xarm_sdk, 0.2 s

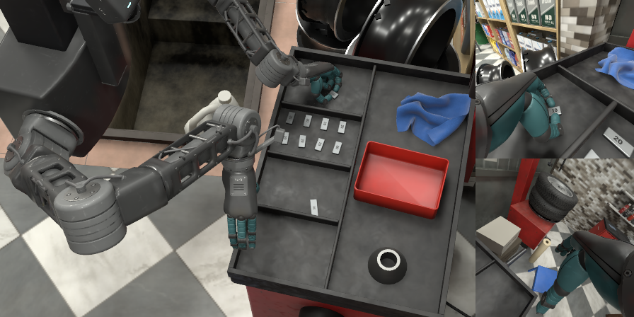R 454 -196 284, 0 0 -100, 26 -97 0, 96, tips 15 -12 123, 21 106 124, 4 106 125, -13 107 122. L 509 318 -3, 47 -17 -86, -33 -95 1, 6, tips 17 -31 107, 18 -61 108, 6 -43 74, -10 -40 66. Base. Camera 751 -812 1755, -21 44 -87, 95 29 -9
right.set_servo_cartesian([454.1, -196.0, 284.4, -180.0, 0.0, 14.9])
right.set_gripper_position(850)
right.move_thumb(14.9, -12.0, 123.1)
right.move_index(21.1, 105.6, 124.2)
right.move_middle(3.9, 106.3, 125.3)
right.move_ring(-12.6, 106.7, 121.6)
left.set_servo_cartesian([509.0, 318.3, -2.8, 179.4, -30.2, -18.8])
left.set_gripper_position(54)
left.move_thumb(17.2, -30.9, 106.5)
left.move_index(17.9, -60.6, 108.2)
left.move_middle(6.4, -43.3, 74.3)
left.move_ring(-10.2, -40.2, 66.0)
base.move(0.0, 0.0, 0.0)

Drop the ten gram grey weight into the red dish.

right.set_servo_cartesian([454.0, -196.2, 284.4, -180.0, 0.0, 14.9])
left.set_servo_cartesian([508.9, 318.1, -4.0, 179.3, -30.2, -18.8])
left.set_gripper_position(36)
left.move_thumb(18.2, -32.9, 104.5)
left.move_index(18.9, -58.6, 106.2)
left.move_middle(6.4, -43.3, 72.3)
left.move_ring(-10.2, -40.2, 64.0)
base.move(0.0, -0.1, 0.0)
